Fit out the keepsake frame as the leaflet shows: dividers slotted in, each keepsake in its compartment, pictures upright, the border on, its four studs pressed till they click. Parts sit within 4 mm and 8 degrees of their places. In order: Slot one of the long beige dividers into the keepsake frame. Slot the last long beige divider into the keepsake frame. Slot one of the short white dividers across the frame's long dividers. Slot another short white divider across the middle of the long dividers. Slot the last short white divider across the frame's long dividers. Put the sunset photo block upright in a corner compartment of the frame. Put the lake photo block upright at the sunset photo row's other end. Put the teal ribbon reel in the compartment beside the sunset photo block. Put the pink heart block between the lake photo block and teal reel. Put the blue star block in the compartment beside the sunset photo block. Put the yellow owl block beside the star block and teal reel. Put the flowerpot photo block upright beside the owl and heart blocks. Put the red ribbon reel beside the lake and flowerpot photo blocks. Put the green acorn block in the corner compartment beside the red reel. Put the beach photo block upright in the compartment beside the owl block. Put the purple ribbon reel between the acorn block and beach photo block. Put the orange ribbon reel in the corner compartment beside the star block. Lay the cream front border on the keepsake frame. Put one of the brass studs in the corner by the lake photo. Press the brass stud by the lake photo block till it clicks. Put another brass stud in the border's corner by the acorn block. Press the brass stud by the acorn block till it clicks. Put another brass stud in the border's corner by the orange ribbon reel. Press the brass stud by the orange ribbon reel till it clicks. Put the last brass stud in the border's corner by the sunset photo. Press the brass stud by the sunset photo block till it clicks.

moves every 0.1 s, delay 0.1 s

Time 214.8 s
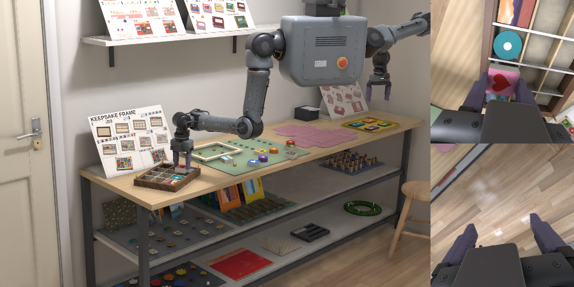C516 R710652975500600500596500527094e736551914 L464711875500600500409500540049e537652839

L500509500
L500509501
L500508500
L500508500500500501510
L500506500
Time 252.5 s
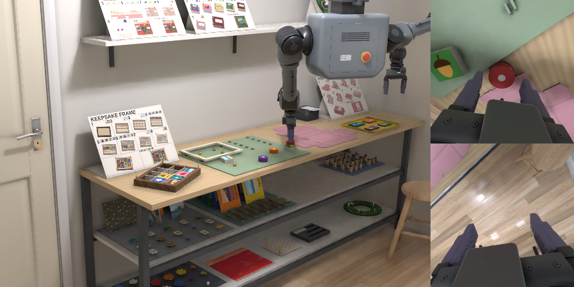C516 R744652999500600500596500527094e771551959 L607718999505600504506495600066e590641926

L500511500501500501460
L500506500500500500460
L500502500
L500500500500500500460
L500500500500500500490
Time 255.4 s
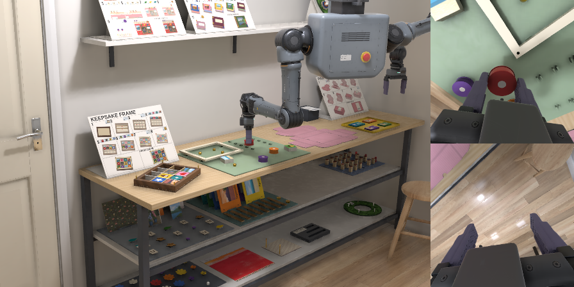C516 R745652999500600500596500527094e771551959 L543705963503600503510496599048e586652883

L452500461e504500504
L451500461
L452500461499501501500
L451500461
L451500461
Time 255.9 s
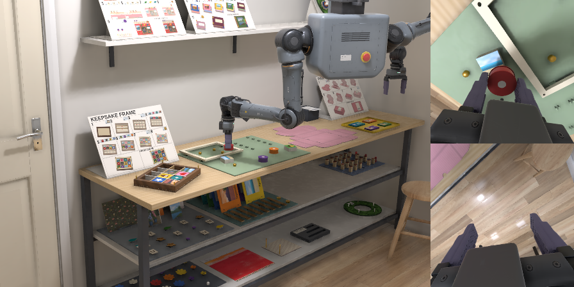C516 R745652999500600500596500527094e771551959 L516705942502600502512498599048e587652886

L451500462499501500500
L451500462499501501500
L450499461
L451499461500501501500
L451500461499501501500
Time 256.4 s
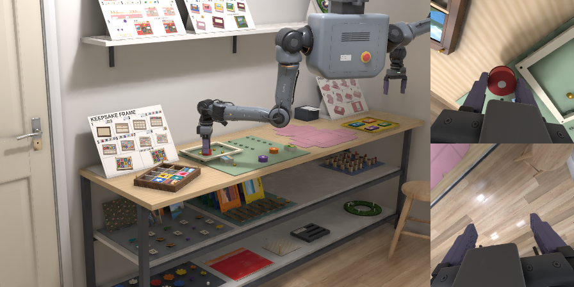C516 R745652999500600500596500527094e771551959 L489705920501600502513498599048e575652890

L451500461499501501500
L452499461
L455499465
L461500468499501501500
L473502477
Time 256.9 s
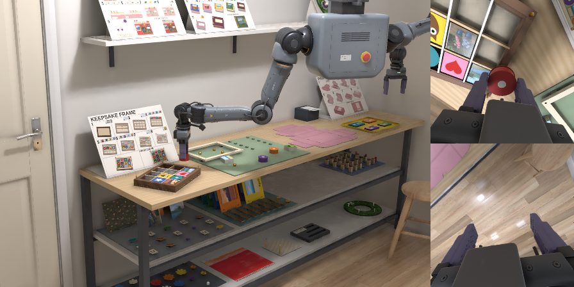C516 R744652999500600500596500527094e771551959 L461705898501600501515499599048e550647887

L484504487
L494507495
L498508498
L501506500
hold
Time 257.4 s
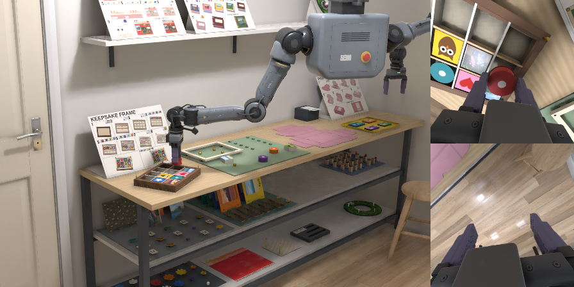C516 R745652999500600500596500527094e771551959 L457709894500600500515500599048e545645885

hold
hold
L500504500
L500508500
L500509500
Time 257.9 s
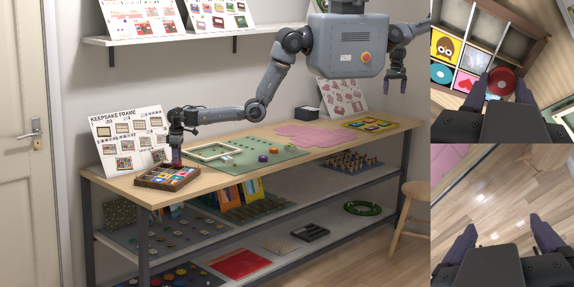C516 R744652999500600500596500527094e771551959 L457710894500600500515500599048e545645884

L500508501
L500508501
L500509500
L500509499
L500508500500500499511
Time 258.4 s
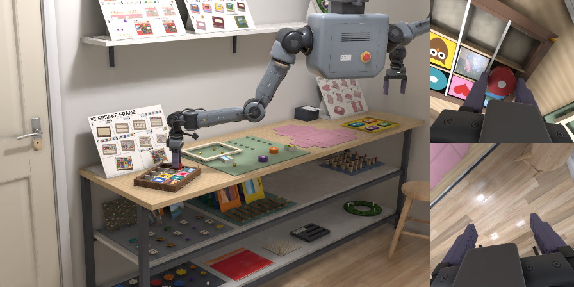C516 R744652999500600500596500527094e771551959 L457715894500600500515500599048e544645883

L499506500
L499503501
hold
hold
hold
